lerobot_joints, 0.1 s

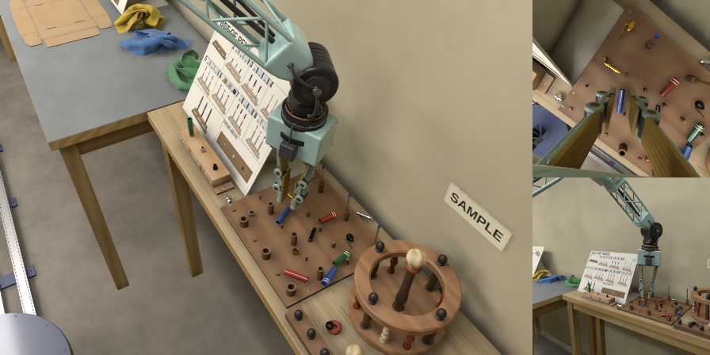R joints 19 53 83 5 48 128, 866 -271 60, -5 8 -100, 49 -87 -9, 23. Torso joints 144. Camera 453 -894 869, 35 61 -71, 87 -49 0
{"j1.pos": 19.2, "j2.pos": 52.6, "j3.pos": 83.3, "j4.pos": 4.5, "j5.pos": 48.3, "j6.pos": 128.0, "grip.pos": 13, "t1.pos": 143.8}

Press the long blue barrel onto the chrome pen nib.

{"j1.pos": 19.2, "j2.pos": 52.9, "j3.pos": 83.8, "j4.pos": 4.5, "j5.pos": 47.3, "j6.pos": 127.8, "grip.pos": 13, "t1.pos": 143.7}
